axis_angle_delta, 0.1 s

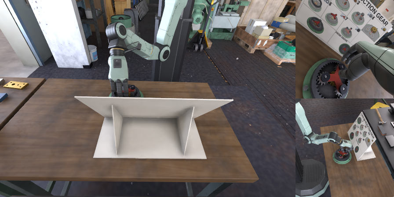R 506 -233 82, -1 0 -100, 99 17 -1, 33, tips 19 30 149, 31 83 150, 8 82 150, -13 49 80. Base. Camera 1006 -88 511, -74 -5 -68, -9 99 4

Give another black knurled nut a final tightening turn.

position: 0.0 0.0 -0.6; gripper: 3.3; thumb: 0.0 0.0 0.0; index: 0.0 0.0 0.0; middle: 0.0 -0.1 0.0; ring: 0.0 0.0 0.0
base: 0.0 0.0 0.0
